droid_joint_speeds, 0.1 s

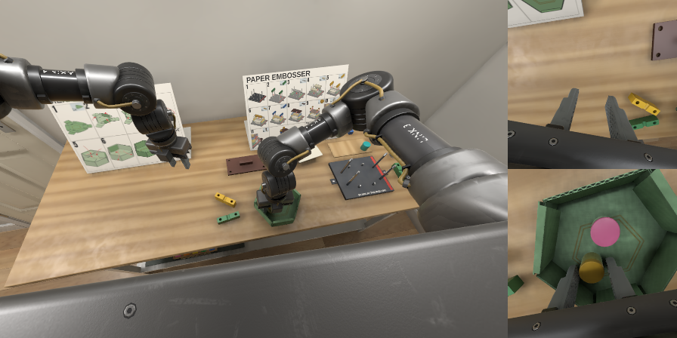R joints 79 12 -118 116 -67 -23 13, 354 -107 25, 0 0 -100, 0 -100 0, 40. L joints 97 24 -114 103 -68 1 150, 506 187 147, 0 0 -100, -31 -95 0, 40. Torso joints 862. Base. Camera 118 -9 684, 53 -7 -85, -14 -99 0

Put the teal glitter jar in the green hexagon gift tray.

[0.47, 0.05, 0.19, 0.41, -0.17, 0.39, 0.35, 0.48, 0.01, 0.01, 0.00, 0.02, 0.00, 0.00, 0.01, 0.64, -0.002, 0.000, 0.000, 0.00]
